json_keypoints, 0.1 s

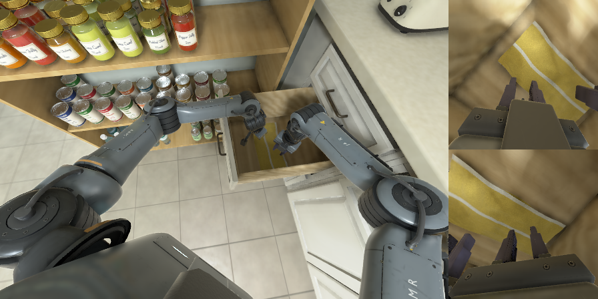R 573 -63 522, -1 1 -100, -18 -98 0, 30. L 604 69 514, 34 -11 -93, -32 -95 0, 30. Base. Head 31 69. Camera 208 29 1207, 31 19 -93, 52 -85 0
{"right": {"points": [574.0, -64.3, 642.3, 577.0, -38.7, 522.5, 568.1, -88.2, 522.2]}, "left": {"points": [563.6, 82.7, 626.5, 596.2, 45.4, 514.4, 612.2, 93.0, 514.4]}, "base": [0.0, 0.0, 0.000], "head": [0.548, 1.201]}

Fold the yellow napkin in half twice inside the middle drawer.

{"right": {"points": [590.7, -66.3, 642.3, 602.9, -41.3, 523.0, 587.3, -89.0, 521.9]}, "left": {"points": [555.1, 69.7, 626.8, 584.2, 31.3, 514.0, 604.5, 77.2, 514.8]}}
